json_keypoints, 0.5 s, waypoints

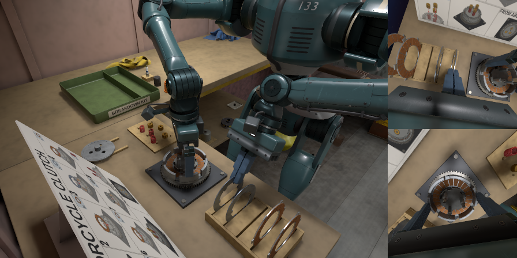R 475 -8 69, 2 -1 -100, -49 -87 0, 110. L 452 148 97, 50 -1 -87, -1 -100 0, 1. Base. Camera 784 379 515, -54 -61 -58, -74 67 -1
{"right": {"points": [473.2, -6.9, 188.9, 507.1, 48.1, 68.7, 443.0, -64.9, 69.2]}, "left": {"points": [392.0, 148.7, 200.6, 451.6, 137.4, 96.6, 451.8, 158.3, 96.5]}, "base": [0.0, 0.0, 0.000]}

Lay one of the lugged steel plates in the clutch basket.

{"right": {"points": [476.8, -22.6, 271.6, 512.0, 53.3, 163.8, 434.2, -49.1, 144.7]}, "left": {"points": [391.7, 149.6, 306.8, 452.4, 129.9, 204.6, 452.4, 150.1, 202.7]}, "base": [-0.1, 0.1, 0.000]}
